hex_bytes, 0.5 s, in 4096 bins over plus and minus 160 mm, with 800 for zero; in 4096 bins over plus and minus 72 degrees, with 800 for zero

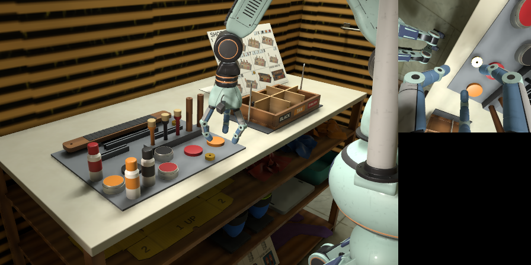R 77 442 928, -1 100 0, -75 -1 66, 63, tips 0 -40 146, 34 20 146, -35 20 146. Base. Camera 527, 1 43 91, 100 -2 0

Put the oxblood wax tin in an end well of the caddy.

D5899487E8048018E18E0800800800800800800800800800800800800
